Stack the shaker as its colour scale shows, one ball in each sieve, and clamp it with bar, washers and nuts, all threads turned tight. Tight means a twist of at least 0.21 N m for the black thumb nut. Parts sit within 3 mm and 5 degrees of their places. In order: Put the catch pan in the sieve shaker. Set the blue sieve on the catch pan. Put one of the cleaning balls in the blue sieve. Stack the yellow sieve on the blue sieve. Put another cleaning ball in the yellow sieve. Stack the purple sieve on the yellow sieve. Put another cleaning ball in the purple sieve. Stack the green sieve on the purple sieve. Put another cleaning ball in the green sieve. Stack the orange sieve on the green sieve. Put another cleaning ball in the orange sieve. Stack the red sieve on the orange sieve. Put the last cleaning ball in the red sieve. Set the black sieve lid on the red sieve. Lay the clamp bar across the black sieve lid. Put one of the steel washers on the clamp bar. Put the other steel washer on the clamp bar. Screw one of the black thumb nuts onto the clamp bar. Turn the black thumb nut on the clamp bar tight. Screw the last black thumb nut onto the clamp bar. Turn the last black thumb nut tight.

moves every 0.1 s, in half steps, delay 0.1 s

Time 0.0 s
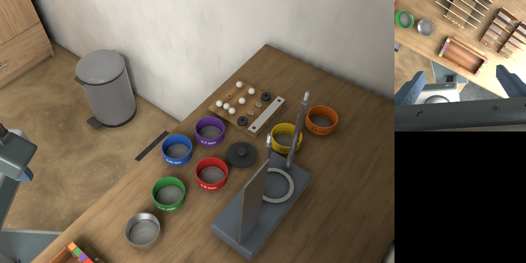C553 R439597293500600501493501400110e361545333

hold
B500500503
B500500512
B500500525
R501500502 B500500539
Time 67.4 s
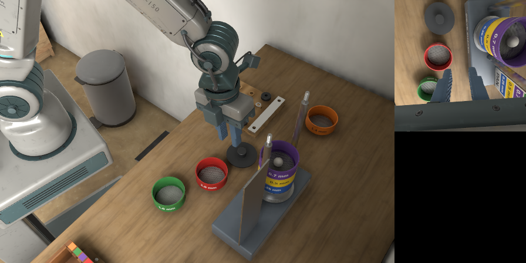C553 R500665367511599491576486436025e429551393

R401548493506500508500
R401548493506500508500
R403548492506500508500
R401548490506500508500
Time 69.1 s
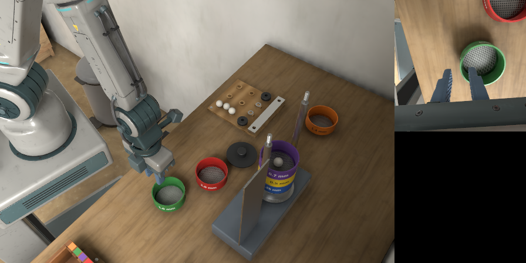C553 R461695364500600500576500435025e436555381

R502542499
R500534500
R500522500
R500512500
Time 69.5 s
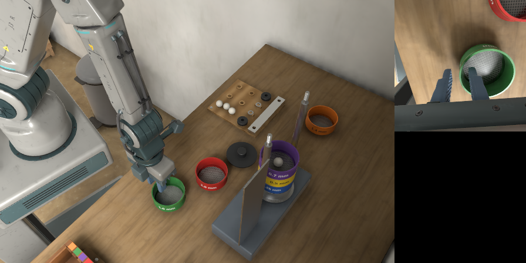C553 R461703363500600500576500435025e443559376

hold
hold
R500498500500500500475
hold
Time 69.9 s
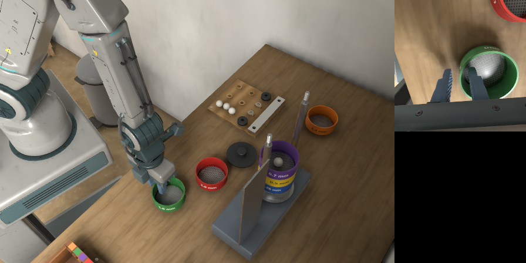C553 R461704363500600500576500435025e443560375

hold
hold
hold
hold
R500480500e482486519
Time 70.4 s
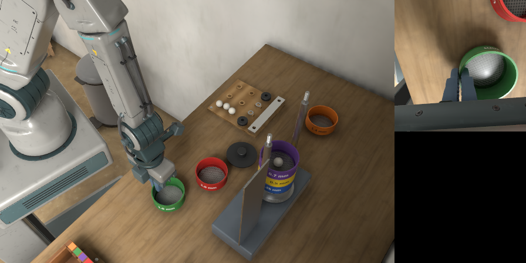C553 R461704363500600500576500435004e443560375

R501454502e462472539
R512426506e438460558
R527410512e426458562
R551410521
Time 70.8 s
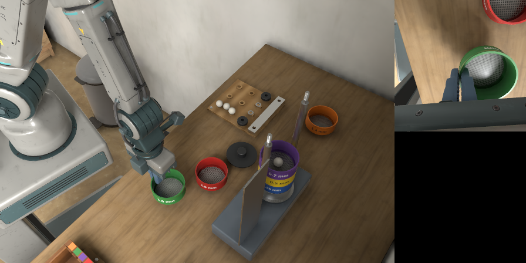C553 R464690365500600500576500435003e431552386

R569418530
R581424533
R582426535
R582428535
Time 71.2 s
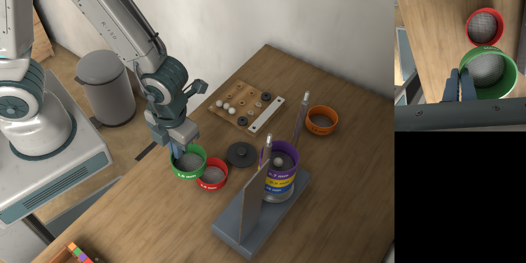C553 R480673372500600500576500435003e424549392

R584430534
R588434523
R593440509
R600452489
